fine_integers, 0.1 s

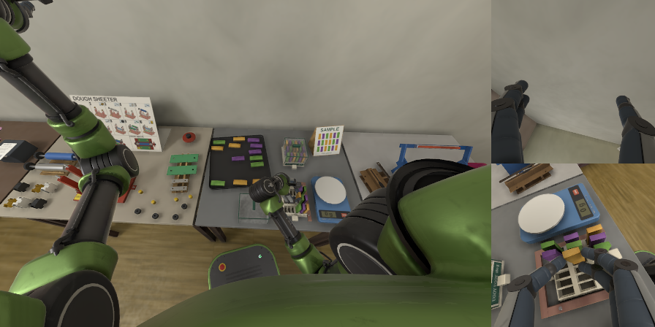R 322 -305 88, -25 -63 -74, -87 48 -12, 20, tips 0 -20 145, 12 20 147, -12 15 145. L 714 346 728, 94 17 28, 26 16 -95, 126, tips 0 75 145, 12 -74 147, -12 -74 147. Base. Head -14 57. Camera 102 -16 781, 53 -13 -84, -24 -97 0
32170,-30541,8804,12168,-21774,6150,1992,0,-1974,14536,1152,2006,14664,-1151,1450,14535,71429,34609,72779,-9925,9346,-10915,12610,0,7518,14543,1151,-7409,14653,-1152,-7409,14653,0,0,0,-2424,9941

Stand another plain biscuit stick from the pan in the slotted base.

31936,-30490,8163,12102,-21998,6479,452,0,-1618,14444,1151,1421,14510,-1151,1427,14529,71409,34614,72786,-9931,9346,-10917,12610,0,7519,14542,1152,-7410,14652,-1151,-7410,14652,-26,-7,0,-2397,9936
